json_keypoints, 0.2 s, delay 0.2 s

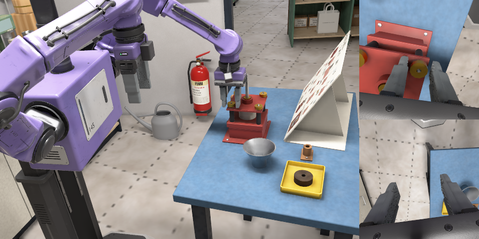R 340 -152 368, 0 0 -100, 0 100 0, 66. L 509 213 142, 0 0 -100, -99 13 0, 36. Base. Camera 634 -855 710, -24 83 -50, 97 22 -11
{"right": {"points": [339.6, -151.8, 487.9, 339.9, -195.1, 368.0, 340.0, -109.3, 367.8]}, "left": {"points": [508.6, 213.5, 261.7, 480.8, 216.8, 141.7, 536.3, 209.5, 141.7]}, "base": [0.0, 0.0, 0.000]}

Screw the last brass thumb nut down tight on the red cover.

{"right": {"points": [339.5, -152.0, 487.9, 339.8, -195.2, 368.0, 339.9, -109.4, 367.8]}, "left": {"points": [508.2, 213.6, 261.6, 497.0, 218.4, 141.6, 519.1, 208.3, 141.6]}, "base": [0.1, 0.0, 0.000]}
